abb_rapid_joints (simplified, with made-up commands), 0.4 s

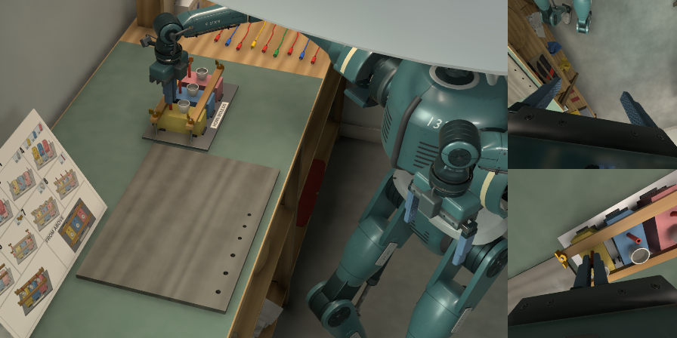R joints 63 92 -67 80 -88 86 52, 350 -622 100, 0 0 -100, -90 -44 0, 6. L joints -10 129 39 116 -44 93 -136, 323 263 345, 0 0 -100, 0 100 0, 110. Torso joints 401. Base. Camera 1153 849 1336, -44 -60 -66, -82 57 4
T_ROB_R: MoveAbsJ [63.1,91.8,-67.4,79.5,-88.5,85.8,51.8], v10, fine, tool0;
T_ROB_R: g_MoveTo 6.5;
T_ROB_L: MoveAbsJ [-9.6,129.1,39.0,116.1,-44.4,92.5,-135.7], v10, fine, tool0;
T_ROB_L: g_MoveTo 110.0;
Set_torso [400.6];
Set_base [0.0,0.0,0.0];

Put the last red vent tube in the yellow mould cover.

T_ROB_R: MoveAbsJ [62.8,91.7,-67.7,79.5,-88.4,85.2,51.8], v10, fine, tool0;
T_ROB_R: g_MoveTo 3.7;
Set_base [-0.1,0.0,0.0];
